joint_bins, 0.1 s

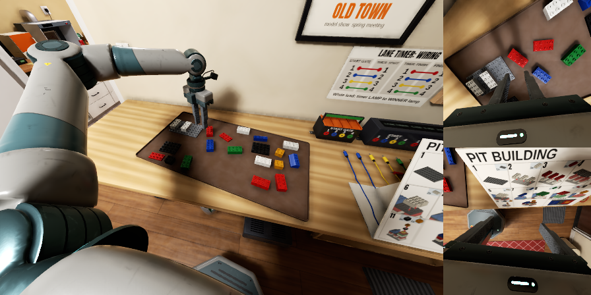R joints -6 118 23 118 -58 90 -144, 415 -437 253, 0 0 -100, 0 -100 0, 128. L joints 110 52 -110 100 101 -84 26, 611 341 82, 0 1 -100, -33 -94 -1, 40. Torso joints 652. Base. Head 23 46. Camera 129 31 499, 64 27 -72, 39 -92 0

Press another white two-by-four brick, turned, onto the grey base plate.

128 128 128 128 128 128 128 255 126 121 131 131 128 129 122 80 129 128 128 128 128 128
